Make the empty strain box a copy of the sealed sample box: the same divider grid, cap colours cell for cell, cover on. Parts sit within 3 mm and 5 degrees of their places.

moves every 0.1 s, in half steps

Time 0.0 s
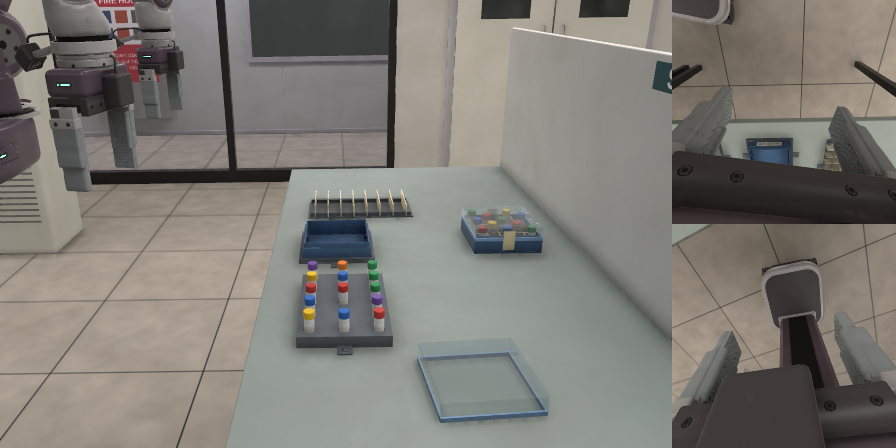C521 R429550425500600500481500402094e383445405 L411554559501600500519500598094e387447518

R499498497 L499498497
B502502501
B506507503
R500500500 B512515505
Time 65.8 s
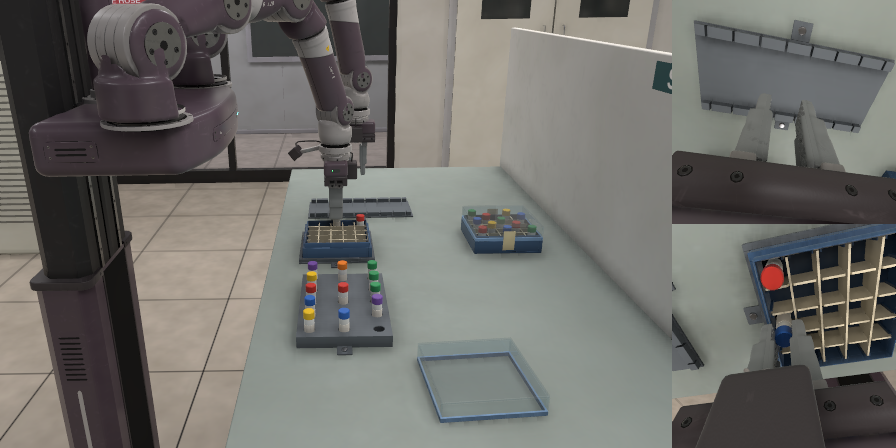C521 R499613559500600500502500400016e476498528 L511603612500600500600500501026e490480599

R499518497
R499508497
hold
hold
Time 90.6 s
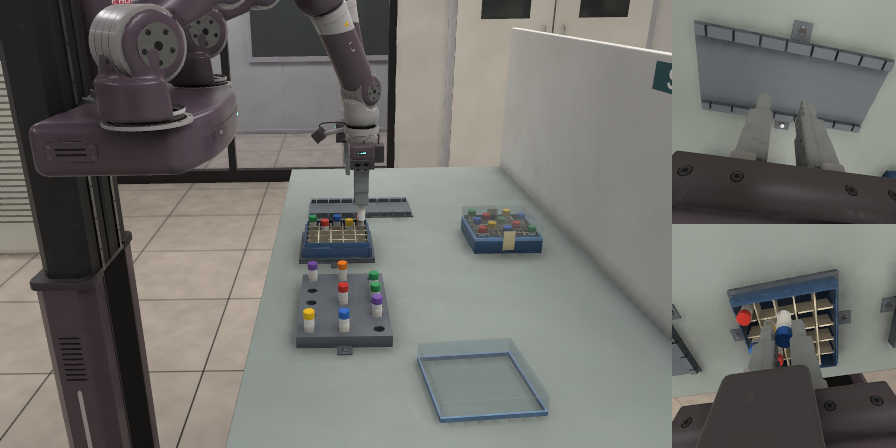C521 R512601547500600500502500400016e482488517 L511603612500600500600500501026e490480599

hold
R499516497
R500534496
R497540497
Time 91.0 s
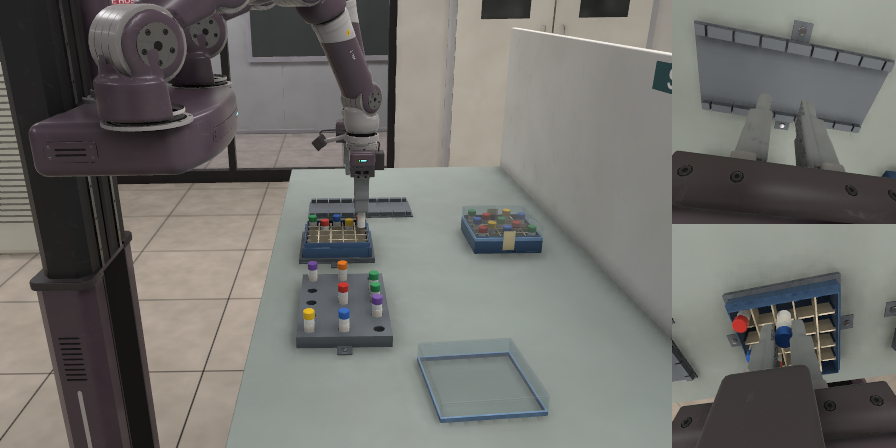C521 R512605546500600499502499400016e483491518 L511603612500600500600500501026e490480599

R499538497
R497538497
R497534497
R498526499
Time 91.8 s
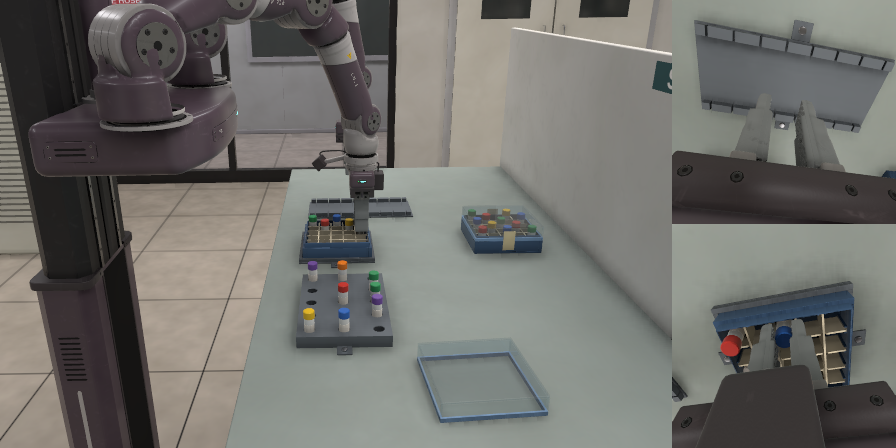C521 R512615546500600500502500400016e485500519 L511603612500600500600500501026e490480599

R499502497500500500513
hold
hold
R496492498
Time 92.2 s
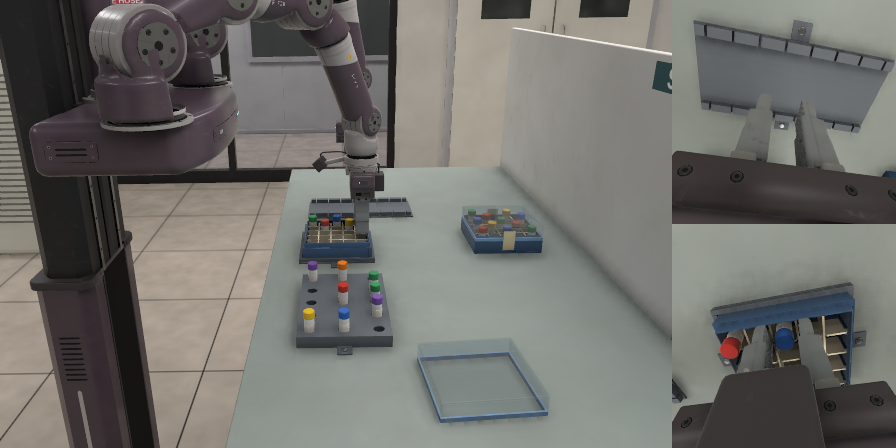C521 R512615546500600500502500400029e485500519 L511603612500600500600500501026e490480599

R496472498
R498454490
R501460452
R503474412
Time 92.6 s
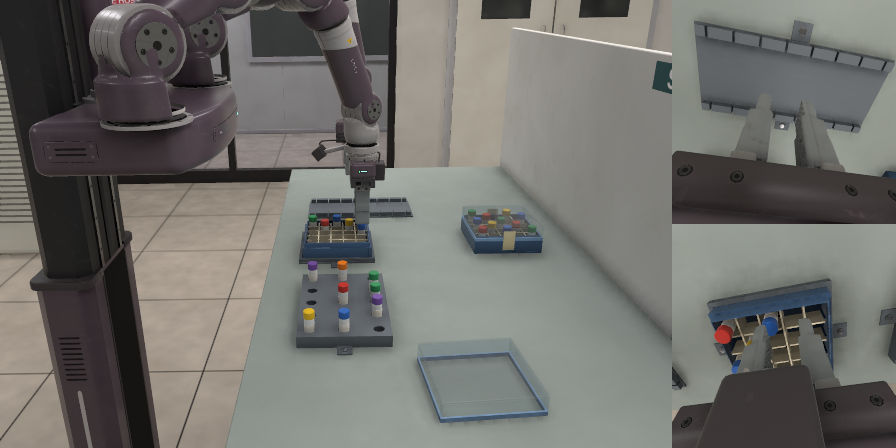C521 R513608540500600500502500400029e485493516 L511603612500600499600500501026e490480599

R506488387
R505496378
R504498375
R504498375
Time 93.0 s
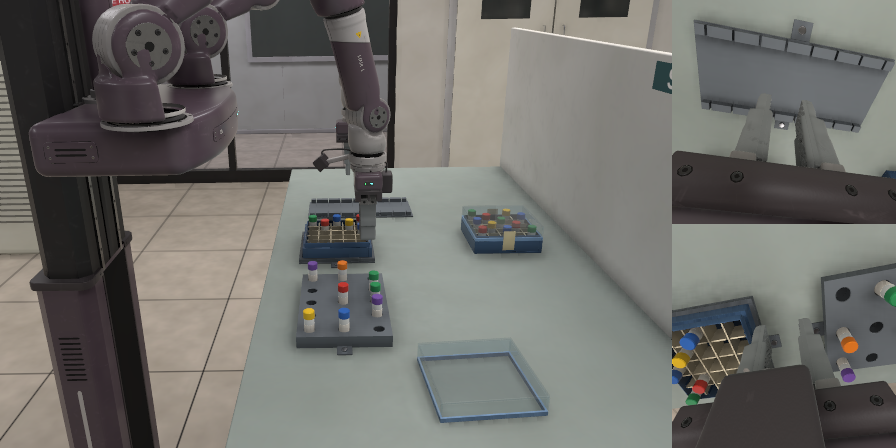C521 R514607518500600501502501400029e491486503 L511603612500600500600500501026e490480599

R504500375
R503502379
R502516400
R501530428
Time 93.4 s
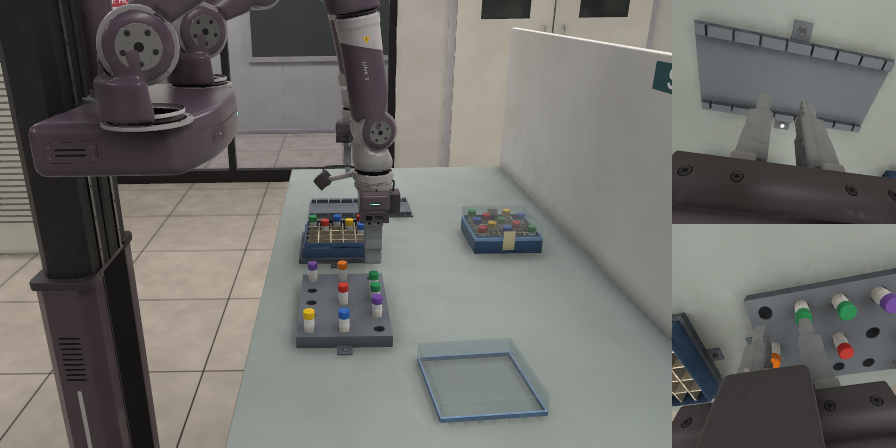C521 R515610492500600501502501400029e496485487 L511603612500600500600500501026e490480599

R499538462
R499536487
R499522497
hold
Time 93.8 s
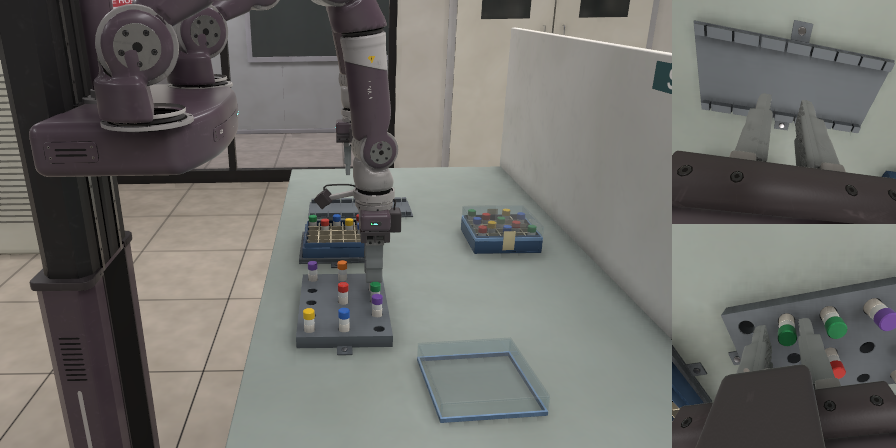C521 R515616489500600500502500400029e499491485 L511603612500600500600500501026e490481599

hold
hold
hold
R500500496
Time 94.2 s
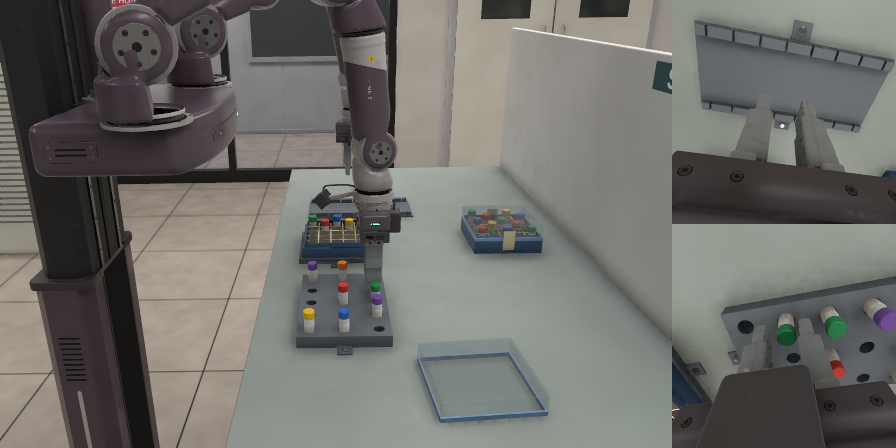C521 R515616489500600500502500400029e499491485 L511603612500600500600500501026e490480599

R501500494
R501498494
R500498496500500500471
hold
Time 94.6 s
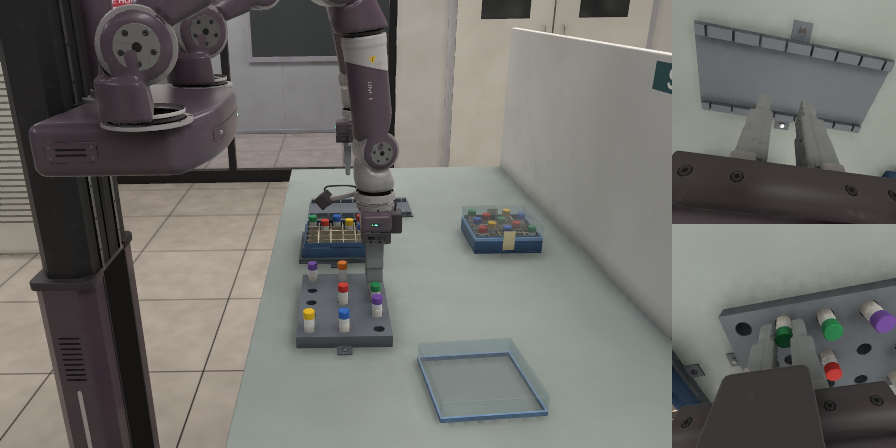C521 R516616488500600500502500400016e499491484 L511603612500600500600500501026e490481599

hold
hold
R498496499
R498476499
R498452499
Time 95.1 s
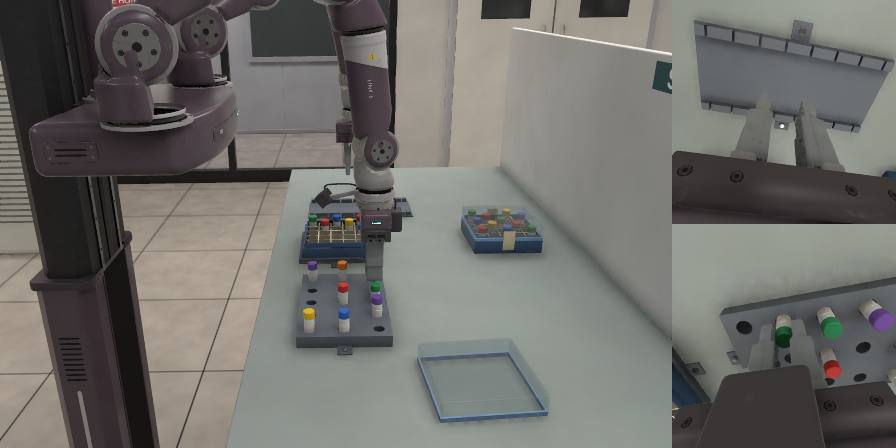C521 R516615488500600500502500400016e499489484 L511603612500600500600500501026e490481599

R496426505
R492416518
R482442556
R471478596
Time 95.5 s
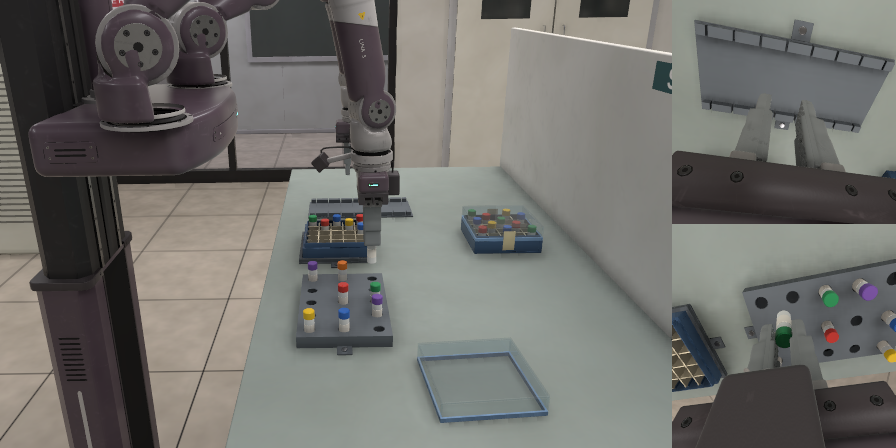C521 R514599494500600500502500400016e492476487 L511603612500600500600500501026e490481599

R467498616
R465502620
R463504619
R463504619
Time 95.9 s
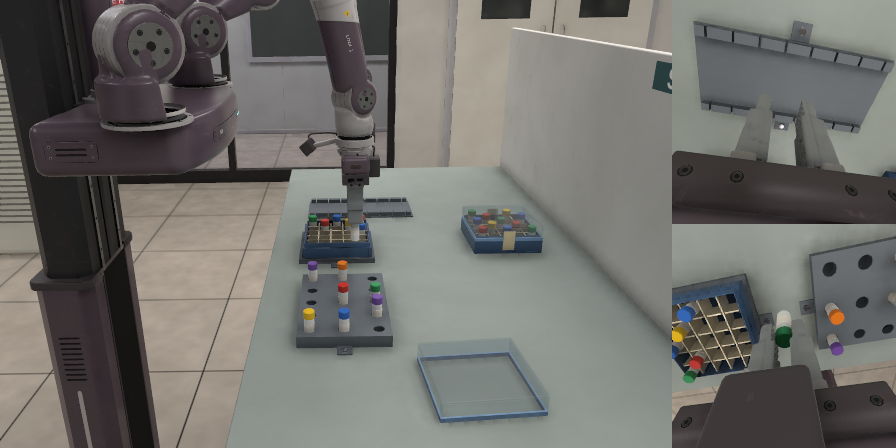C521 R508599516500600499502499400016e485478504 L511603612500600500600500501026e490481599

R464504617
R467504612
R472504588
R479502563
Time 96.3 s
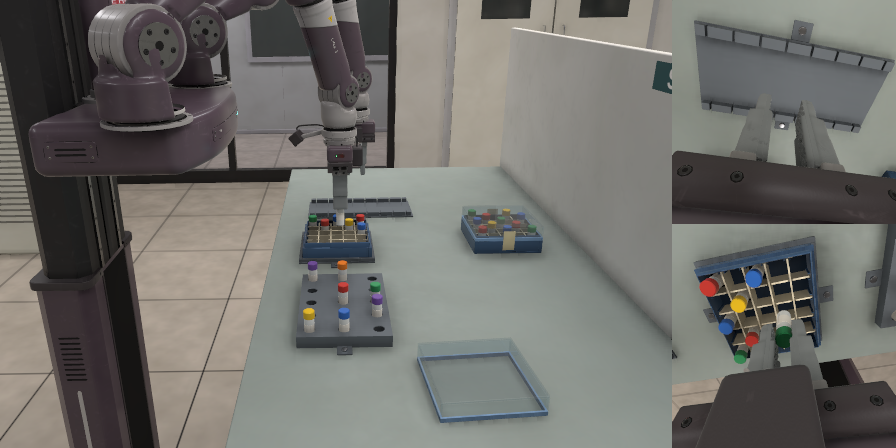C521 R501600540500600499502499400016e477483517 L511603612500600500600500501026e490480599

R488500532
hold
hold
hold
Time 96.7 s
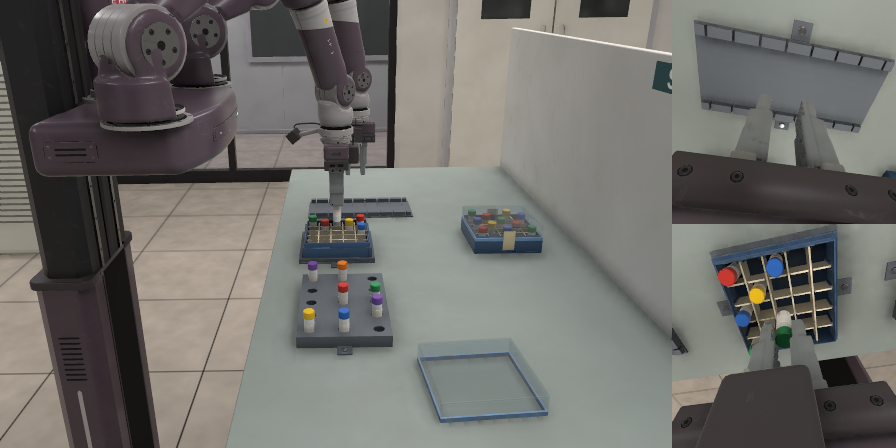C521 R499601546500600500502500400016e476484519 L511603612500600500600500501026e490480599

hold
hold
R498516499
R496532498
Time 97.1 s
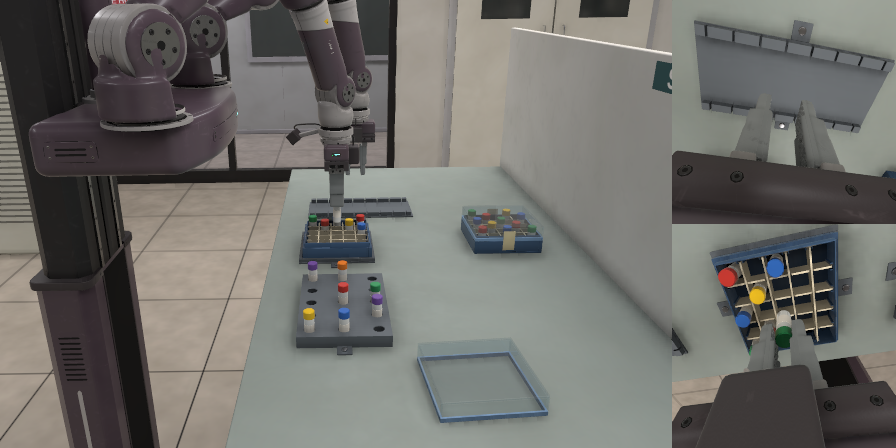C521 R499602546500600499502499400016e476485519 L511603612500600500600500501026e490480599

R496540498
R499538497
R499536497
R497532497
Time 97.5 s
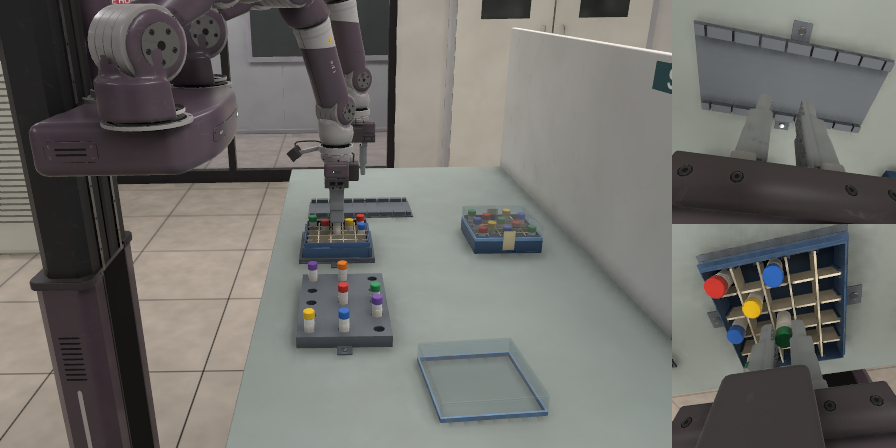C521 R499611546500600499502499400016e478492521 L511603612500600500600500501026e490480599

R496526498
R498518499
hold
hold
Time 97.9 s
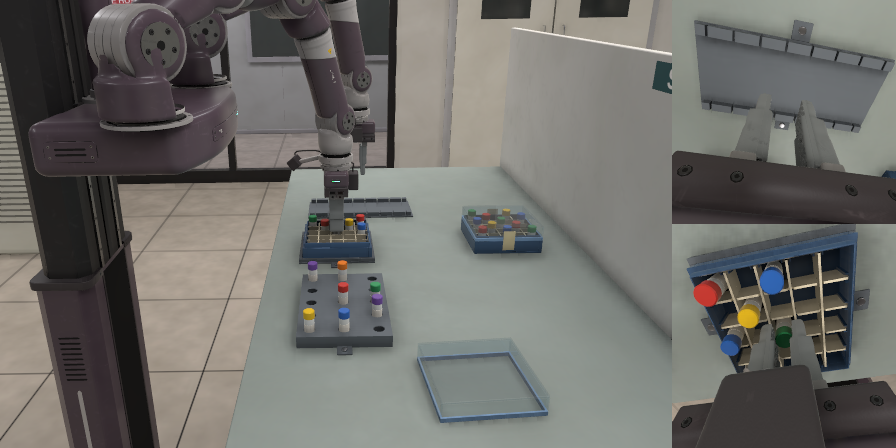C521 R499615546500600499502499400016e478496522 L511603612500600500600500501026e490480599

hold
R499502497502500501515
R499502497502500501513
R499496497
